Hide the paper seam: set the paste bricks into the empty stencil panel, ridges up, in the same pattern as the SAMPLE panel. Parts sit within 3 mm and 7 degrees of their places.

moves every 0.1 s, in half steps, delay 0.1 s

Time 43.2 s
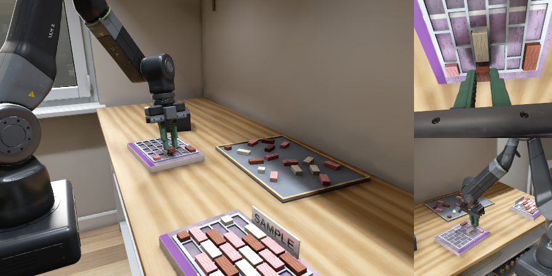C518 R471578467510598482587500549017e422446443

hold
hold
R499506498
R499512498
R499514498
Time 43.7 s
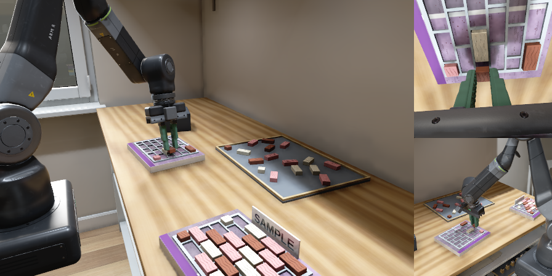C518 R471578467510598482587500549017e423446444

R499512498
R499508498
R500506500
R500506500
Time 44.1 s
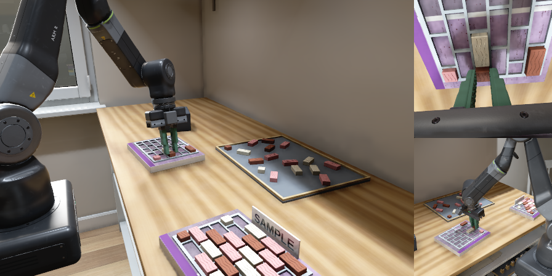C518 R471581466510598482587500549017e424448446

R499504498
hold
hold
R499502498500502500511
hold
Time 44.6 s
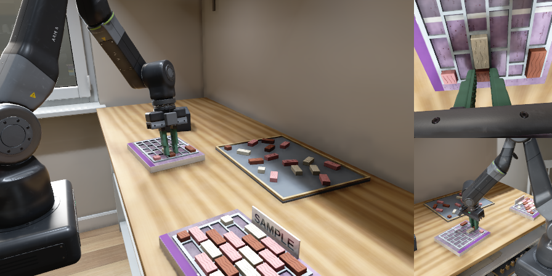C518 R471582467510598482587500549017e425448446

hold
hold
R499492498
R499484498
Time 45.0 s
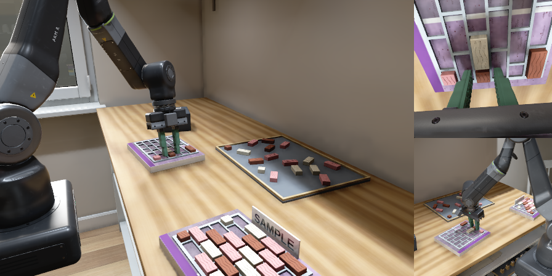C518 R471582466510598481587500549028e425448447

R507474497502504499500
R524466496504510498500
R547468492505520498523
R569480487507528497500
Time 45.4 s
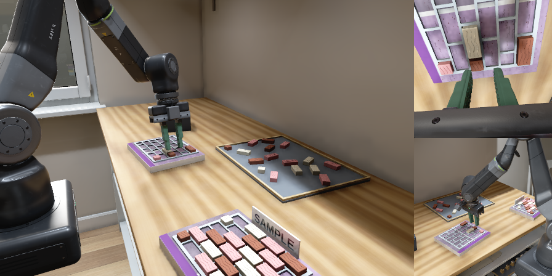C518 R475576466510598483590498544028e424446443

R588492485509534496500
R598496485509536496500
R602498483509538496500
R604498483508538494500
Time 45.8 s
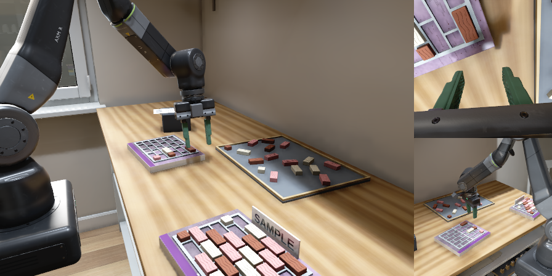C518 R494575463508599487598494519051e433448440

R604498483507536495500
R602498483507536497500
R602498483509536496500
R602496483509536496500
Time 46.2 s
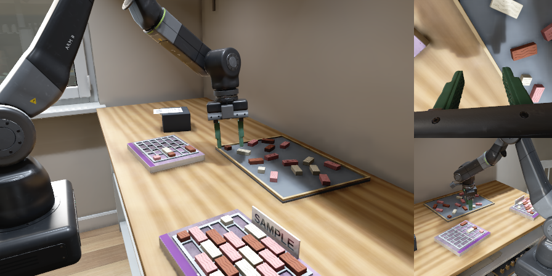C518 R517575460508599491599492490051e446455440

R602496483508538499500
R603498485508538499500
R603498485509536496500
R602498483510536498500
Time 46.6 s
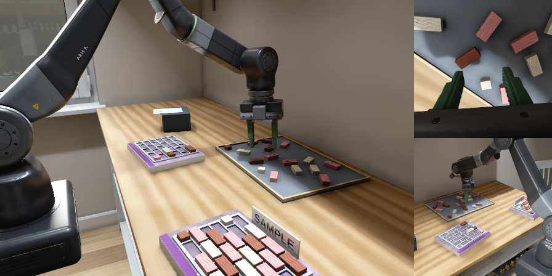C518 R540574457507600495592492462051e460464438

R602498483508538499500
R603500485508538499500
R600506484508536499500
R600514484509536500500
